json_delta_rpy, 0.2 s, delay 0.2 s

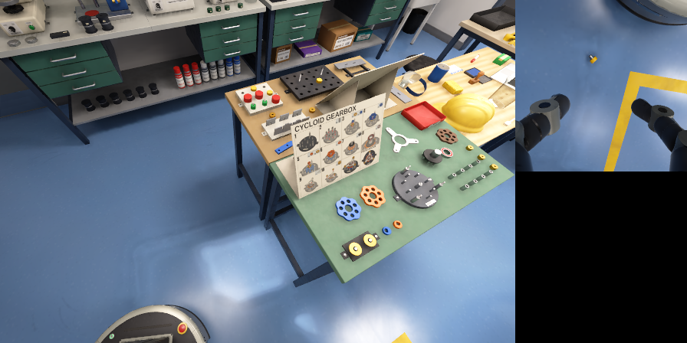R 470 0 437, 0 0 -100, -47 88 0, 71, tips 0 -48 176, 30 125 157, 0 46 179, -30 125 157. Base. Camera -243 490 1588, -53 8 -84, 9 99 4

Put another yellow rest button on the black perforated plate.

{"arm": {"position": {"x": 0.1, "y": 0.0, "z": -18.8}}}
